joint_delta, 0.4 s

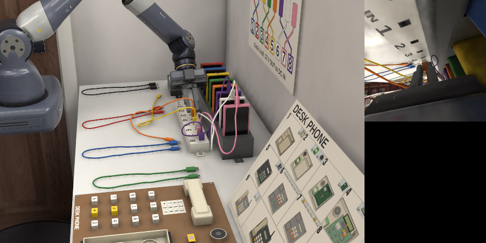R joints -9 61 75 -52 63 -48, 576 -76 867, 3 -71 -71, 100 1 3, 15. Torso joints 532. Base. Camera 312 -1496 1535, 14 88 -44, 99 -17 -1

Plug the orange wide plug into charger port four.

R500511498496494509485 B500500500
